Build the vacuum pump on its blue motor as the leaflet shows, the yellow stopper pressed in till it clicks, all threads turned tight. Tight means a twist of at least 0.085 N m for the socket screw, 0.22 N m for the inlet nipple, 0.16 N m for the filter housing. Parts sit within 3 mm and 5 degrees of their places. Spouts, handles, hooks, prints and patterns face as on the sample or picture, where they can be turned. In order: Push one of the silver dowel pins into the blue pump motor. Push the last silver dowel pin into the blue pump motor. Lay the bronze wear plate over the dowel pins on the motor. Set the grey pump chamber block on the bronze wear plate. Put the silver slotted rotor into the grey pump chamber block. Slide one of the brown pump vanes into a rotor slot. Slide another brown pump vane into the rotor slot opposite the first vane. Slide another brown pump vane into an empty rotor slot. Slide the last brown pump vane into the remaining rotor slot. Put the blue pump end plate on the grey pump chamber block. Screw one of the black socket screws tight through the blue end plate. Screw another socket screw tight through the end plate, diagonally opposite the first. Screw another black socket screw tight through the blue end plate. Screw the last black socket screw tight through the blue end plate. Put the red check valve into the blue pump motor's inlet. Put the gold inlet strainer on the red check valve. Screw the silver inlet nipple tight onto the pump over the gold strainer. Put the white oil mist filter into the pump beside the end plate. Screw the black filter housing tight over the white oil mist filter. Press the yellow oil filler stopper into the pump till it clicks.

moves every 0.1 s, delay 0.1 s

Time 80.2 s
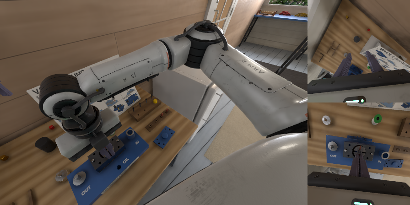C545 R461600286500600500570500572013e526525323 L385558308500600500500500600054e381509236

hold
hold
R502496502500499500500
R505488506500496500500
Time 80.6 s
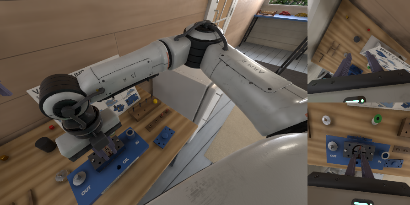C545 R461599286500600500570500572018e526524323 L385558308500600500500500600054e381509236

R511484515500490500500
R519487525500483500500
R525493533500477500500
R528498538500474500500
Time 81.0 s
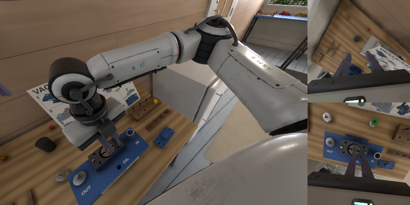C545 R467594294500600500555500584018e538523326 L385558308500600500500500600054e381509236

R530502539500472499500
R531504540500471499500
R531507540500472499500
R530509540500472500500
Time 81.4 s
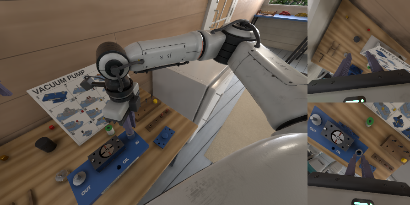C545 R479594309500600500521500598018e551526328 L385558308500600500500500600054e381509236

R529510540500472500500
R529512539501472500500e532506497
R529514538501473499500e529505496
R529516538501473499500
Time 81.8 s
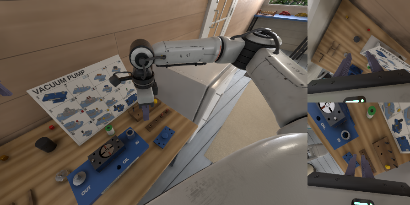C545 R492599326500600500480500598018e567530328 L385558308500600500500500600054e381510236

R528519538500473500500
R527521537500474500500
R524524532501477500500
R519525525501482500500
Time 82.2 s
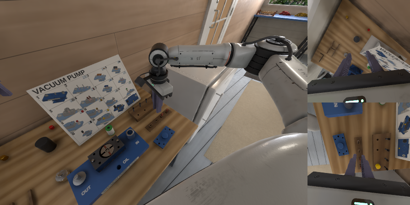C545 R505608344500600499440500580018e579536325 L385558308500600500500500600054e381509236

R513524517500488500500
R507520510500493500500
R503513504501497500500
R501505501
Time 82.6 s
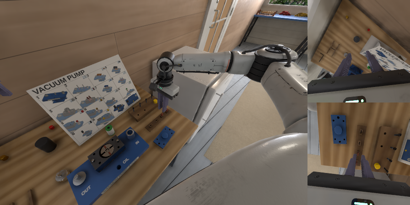C545 R511618351500600499428500570018e580539325 L385558308500600500500500600054e381509236

R500501500
hold
hold
R501508499
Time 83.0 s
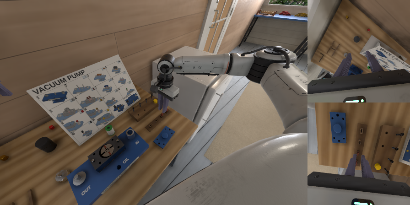C545 R511619351500600500428500569018e580539325 L385558308500600500500500600054e381509236

R502515498
R502517498
R500514499
R500507500
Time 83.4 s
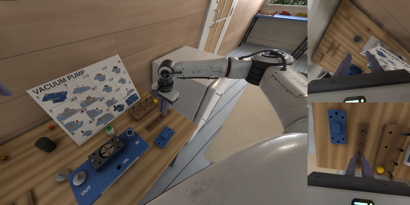C545 R511625350500600500428500570018e580542325 L385558308500600500500500600054e381509236

R500502500
hold
hold
R500500500500500500482
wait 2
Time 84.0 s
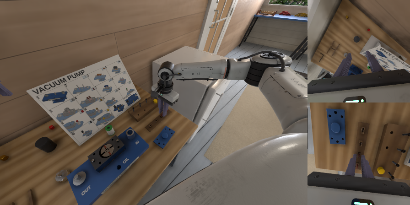C545 R511625350500600500428500570016e580542325 L385558308500600500500500600054e381509236

hold
hold
hold
R500495500
R500486500
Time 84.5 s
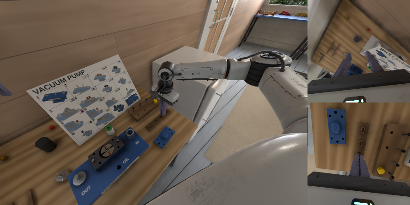C545 R511625350500600500428500570003e580542325 L385558308500600500500500600054e381509236

R497476498e499488501
R492470496e494484503
R484467491
R475465484
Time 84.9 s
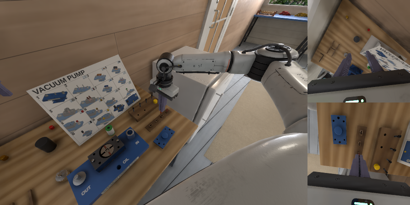C545 R509614349500600500428500570003e580537325 L385558308500600500500500600054e381509236

R468465478
R465469474
R464474470
R464477468
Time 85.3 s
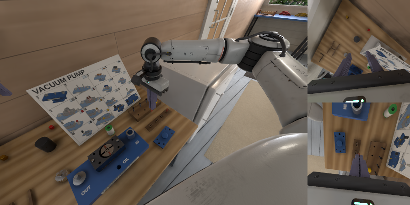C545 R493599337500600500428500570003e568530328 L385558308500600500500500600054e381509236

R465480465
R465482463
R466485461
R468487460
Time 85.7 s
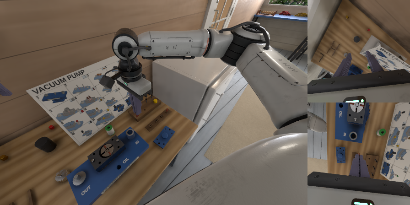C545 R478591322500600500428500570003e552526328 L385558308500600500500500600054e381509236

R470490458e464488495
R471493456
R474498456
R479503460
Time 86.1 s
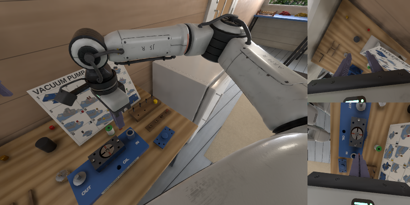C545 R465588303500600501428500570003e536523326 L385559308500600500500500600054e381510236

R485508469
R491512481
R496511491
hold
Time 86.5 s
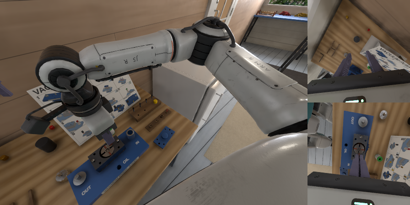C545 R461592294500600500428500570003e529524324 L385559308500600500500500600054e381510236

R500501499
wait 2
R500501500
R500503500
R500505500
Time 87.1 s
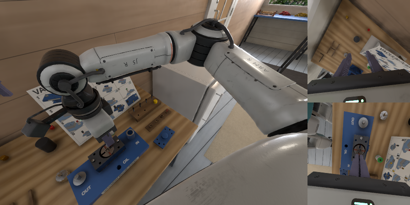C545 R460593293500600500428500570003e529525324 L385559308500600500500500600054e381510236

R500505500
R500505500
R500505500
R500504500
